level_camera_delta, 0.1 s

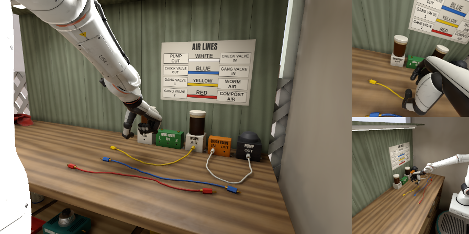R -152 228 736, -24 94 24, 61 -5 79, 19, tips 24 38 154, 24 95 156, 8 62 105, -14 57 94, -31 55 85. Base. Camera 329, 1 19 98, 100 -4 0

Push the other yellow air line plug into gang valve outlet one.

R482497500502488501499t500500500i500500500m500500500r500500499l500500500
